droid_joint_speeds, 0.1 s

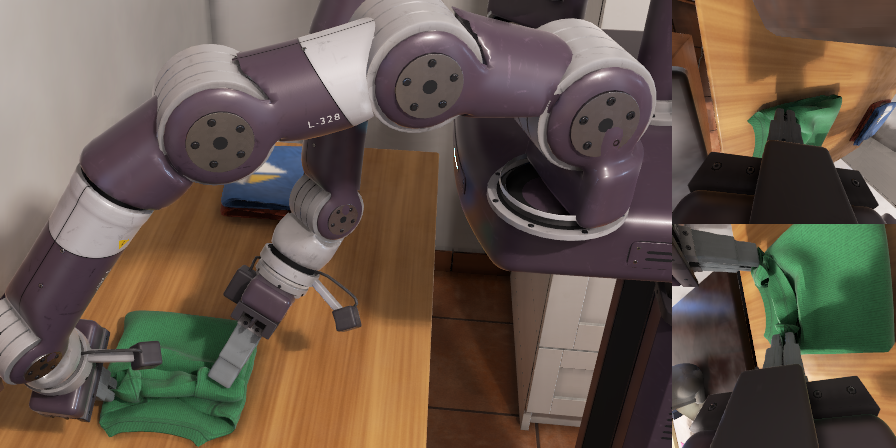R joints -52 56 28 87 14 -30 45, 394 197 838, 47 41 -78, -2 -88 -47, 6. L joints 19 72 17 56 38 54 -49, 529 234 832, -1 -53 -85, -4 -84 53, 3. Torso joints 782. Base. Camera 196 883 1555, 9 -80 -59, -99 -11 0

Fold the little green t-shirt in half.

[0.03, 0.04, -0.03, -0.06, -0.10, 0.10, 0.04, 0.93, 0.02, 0.05, -0.02, -0.04, -0.01, 0.01, 0.00, 0.99, -0.001, 0.000, 0.000, 0.00]
